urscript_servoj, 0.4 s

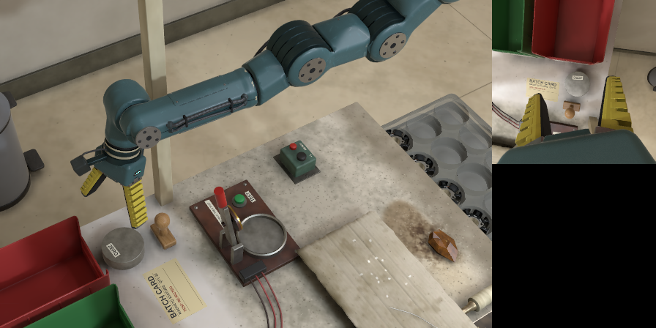R joints 29 49 28 10 8 -72 -29, 536 -330 160, 30 -1 -95, -3 -100 0, 92. Torso joints 342. Base. Camera 1078 268 1274, -54 -32 -78, -55 83 5
servoj([0.5071, 0.8565, 0.4965, 0.1774, 0.1449, -1.2613, -0.5050])
rq_move(0)
set_torso([0.342])
set_base([0.000, 0.000, 0.0000])

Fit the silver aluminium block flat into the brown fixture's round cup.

servoj([0.5068, 0.8490, 0.5112, 0.1810, 0.1441, -1.2714, -0.5030])
set_torso([0.307])
set_base([0.000, 0.000, 0.0002])
